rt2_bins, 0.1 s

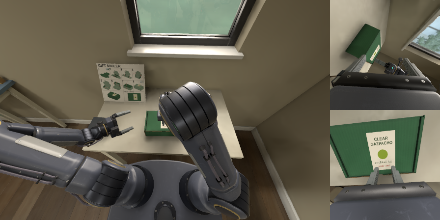R 396 14 117, 0 0 -100, 5 -100 0, 36. L 374 236 170, 61 -76 -23, 38 2 93, 110. Base. Head 3 54. Camera 46 7 749, 58 3 -81, 6 -100 0

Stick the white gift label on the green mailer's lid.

0 125 109 139 128 128 128 79 128 128 128 128 128 128 1 128 128 128 128 128
